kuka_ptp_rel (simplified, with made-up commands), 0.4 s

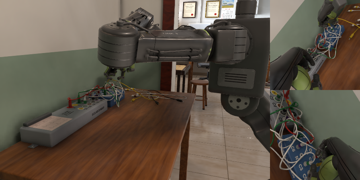R joints 96 25 -101 82 75 -47 21, 604 -35 110, 13 -9 -99, 73 68 3, 13, tips 17 27 106, 18 67 107, 6 43 74, -10 41 66, -22 39 60. L joints 89 55 -71 130 69 -86 59, 422 156 191, 0 1 -100, -97 25 0, 12, tips 17 -28 106, 18 -67 108, 6 -43 74, -10 -40 66, -21 -39 60. Torso joints 334. Base. Camera -58 911 333, 48 -84 -23, -87 -50 1

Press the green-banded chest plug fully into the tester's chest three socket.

R: PTP_REL {A1 -0.77, A2 -0.24, A3 -0.07, A4 -0.95, A5 -0.16, A6 0.60, A7 -0.60}
R: GRIP(13.1)
L: GRIP(12.9)
